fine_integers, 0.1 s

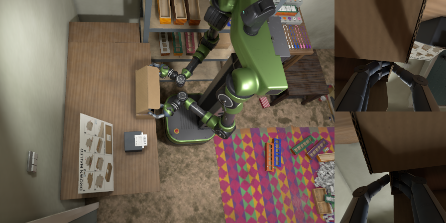R 439 -145 930, 100 -6 6, 6 100 6, 0, tips 0 -7 144, 12 8 146, -12 7 146. L 439 153 924, 100 7 5, -7 100 -6, 0, tips 0 7 144, 12 -7 145, -12 -7 146. Base. Camera 563 626 2367, -15 -31 -94, -99 9 13
43876,-14468,93033,936,15059,-24,0,0,-681,14420,1151,754,14576,-1152,714,14562,43877,15271,92392,-977,15142,73,0,0,747,14438,1151,-665,14533,-1152,-711,14618,0,0,0

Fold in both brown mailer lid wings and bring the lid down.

44788,-14375,92482,910,15178,-50,0,0,1120,13413,1151,-781,13831,-1151,-634,13876,44572,15307,92454,-987,15130,79,0,0,-1118,13436,1152,603,13937,-1151,1031,13739,-480,-2,-1
